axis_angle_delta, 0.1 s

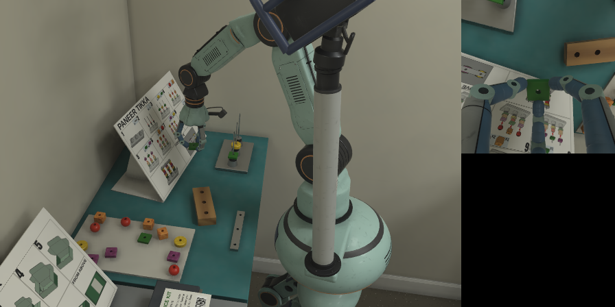R 406 -83 157, 1 1 -100, 4 100 1, 34, tips 0 -26 146, 23 12 146, -20 12 146. Base. Camera -152 996 978, 30 -76 -58, -92 -39 4

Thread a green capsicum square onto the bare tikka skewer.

position: -1.2 -5.2 0.9; rotation: -0.15 0.11 -0.98 3.0; gripper: 2.0; thumb: 0.0 0.9 -0.3; index: -1.1 -0.8 -0.5; middle: 0.9 -0.6 -0.4
base: 0.0 0.0 0.0
